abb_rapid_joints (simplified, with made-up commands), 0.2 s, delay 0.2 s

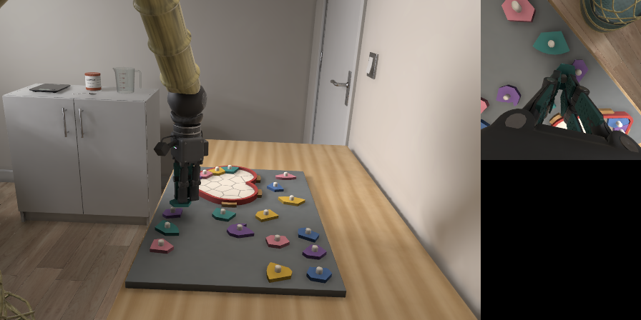R joints 145 36 8 125 -66 -38 49, 583 -336 885, -1 -1 -100, 8 100 -1, 12. Torso joints 616. Base. Camera 164 -1203 1310, 52 79 -33, 84 -54 4
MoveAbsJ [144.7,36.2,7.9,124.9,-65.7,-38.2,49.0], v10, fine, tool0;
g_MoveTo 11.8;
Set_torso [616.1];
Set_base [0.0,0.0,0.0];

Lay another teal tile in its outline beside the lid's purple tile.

MoveAbsJ [134.4,32.2,22.6,116.6,-64.3,-43.3,27.2], v400, fine, tool0;
g_MoveTo 0.0;
Set_base [0.2,0.0,0.0];
